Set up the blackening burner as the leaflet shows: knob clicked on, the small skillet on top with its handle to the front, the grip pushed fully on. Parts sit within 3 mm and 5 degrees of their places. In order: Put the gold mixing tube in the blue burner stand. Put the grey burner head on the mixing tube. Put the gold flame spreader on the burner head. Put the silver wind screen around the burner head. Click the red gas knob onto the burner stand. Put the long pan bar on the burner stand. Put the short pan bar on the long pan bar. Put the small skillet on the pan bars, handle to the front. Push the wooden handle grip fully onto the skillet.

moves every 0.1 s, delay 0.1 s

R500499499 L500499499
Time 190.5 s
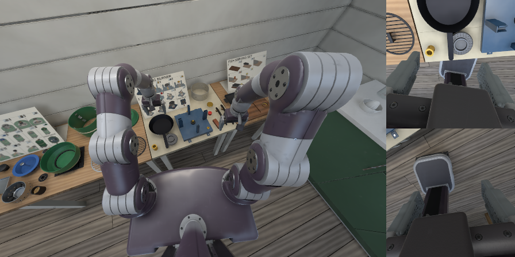C559 R552644336500600500600500508094e549534289 L448658372500600500600500508094e450558317

B503498502
B509492506
B518484513
B528477520
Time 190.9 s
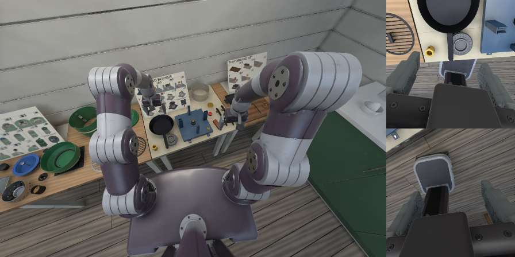C558 R553643337500600501600500508094e550534291 L448658373500600500600500508094e451558319

B537470525
B543465530
B548461533
B552459536
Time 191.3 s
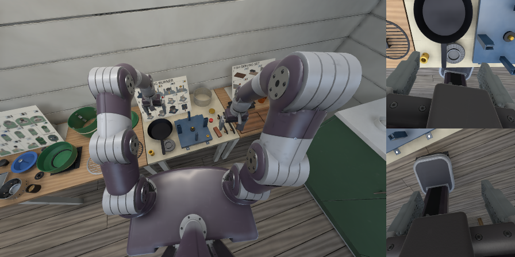C559 R552644337500600500600500508094e549534290 L448658373500600500600500508094e450558318

B554457537
B553458537
B550459535
B546463531
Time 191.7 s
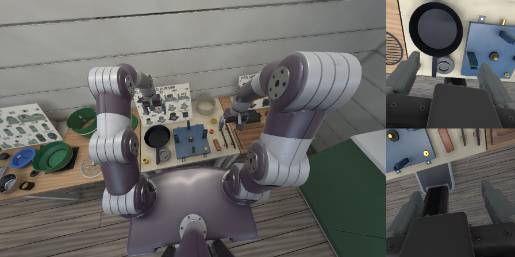C559 R552644336500600500600500508094e548534289 L448658372500600500600500508094e450558317

B540468527
B532474522
B523481517
B513488510
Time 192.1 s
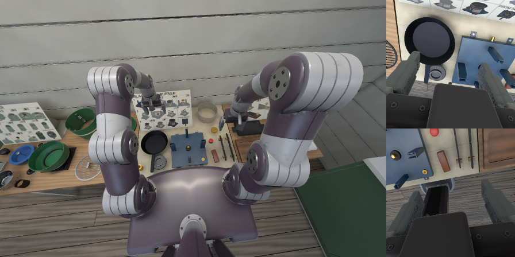C559 R552644335500600500600500508094e548534287 L447658372500600500600500508094e449557315

hold
hold
hold
hold
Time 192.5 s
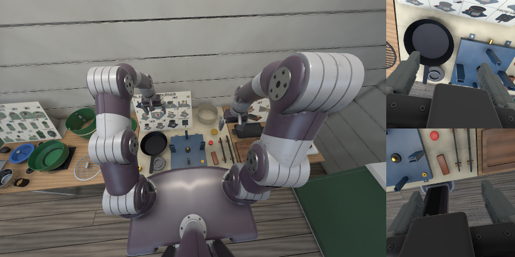C558 R552643336500600500600500508094e549534289 L448657372500600500600500508094e450558318

hold
hold
hold
hold
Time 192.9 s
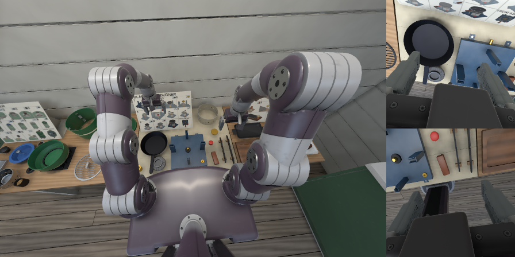C559 R552644336500600500600500508094e549534289 L448658372500600500600500508094e450558317

hold
hold
hold
R500502500 L500502500
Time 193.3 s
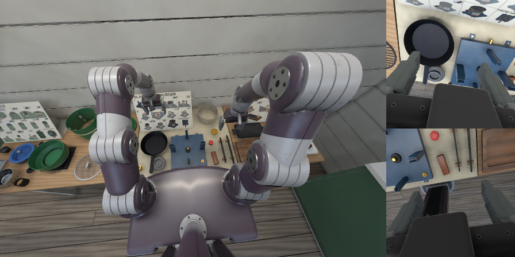C559 R552644337500600500600500508094e549534289 L448658373500600500600500508094e450558317

R500508499e500509501 L500508499e500510500
R500516498e500518499 L500516498e500518500
R500523498e500524500 L500523498e500524501
R500527499e500524505 L500527499e500525503
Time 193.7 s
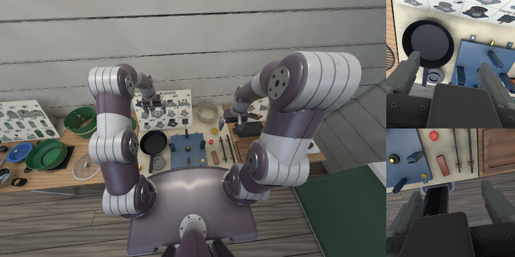C559 R552644336500600500600500508094e549534290 L448658373500600500600500508094e450558318

R500525499e500523505 L500525499e500524502
R500521500e500522501 L500521499e500522501
R500519499e500521499 L500519499e500521500
R500520498e500521500 L500520498e500522500
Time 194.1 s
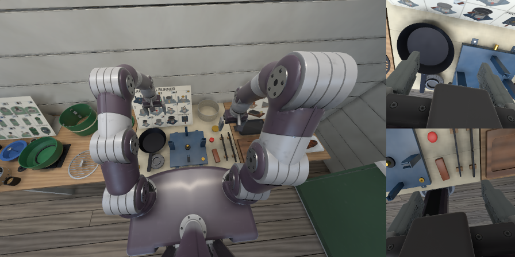C559 R552646336500600500600500508094e549535290 L448660372500600500600500508094e450559318

R500520498e500522501 L500520499e500522500
R500521499e500522501 L500521499e500522501
R500520500e500521501 L500520499e500522501
R500517500e500520499 L500518499e500521499
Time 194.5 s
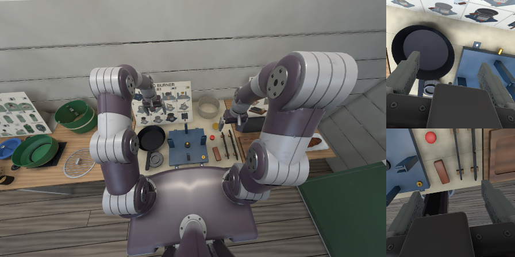C559 R553646336500600500600500508094e549535291 L448660373500600500600500508094e450559318

R500512499e500518495 L500512499e500517498
hold
hold
hold
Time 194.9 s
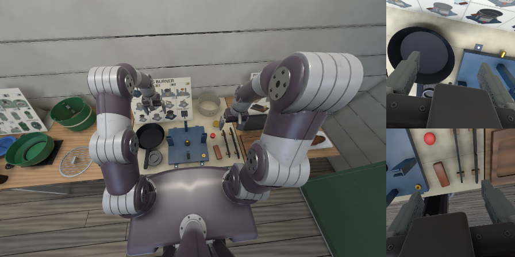C559 R553643337500600500600500508094e549534289 L448658373500600500600500508094e450558317

hold
hold
R498508509 L494503488
R497518520500500500478 L488506476
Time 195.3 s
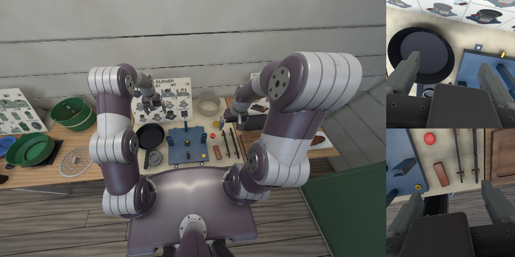C559 R552645338500600500600500508094e549535291 L447658371500600500600500508094e450557317

R495526531 L482509466
R494531538 L480511459500500500460
R494534541 L478512455500500500460
R494535542 L477512453499500500477
